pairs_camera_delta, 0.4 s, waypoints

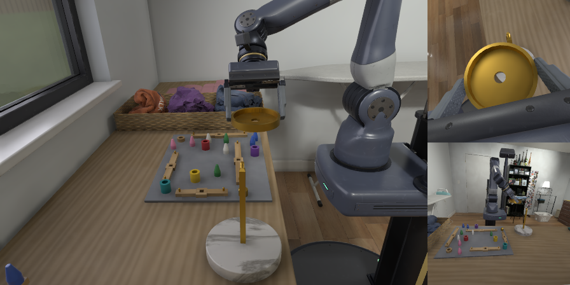R 91 -62 636, 0 95 -32, -100 3 8, 104. Camera 524, -5 -90 -44

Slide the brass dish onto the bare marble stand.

position x=+25 y=+26 z=-27 rotation rx=-0.8 ry=-11.7 rz=-5.5 grip=-10
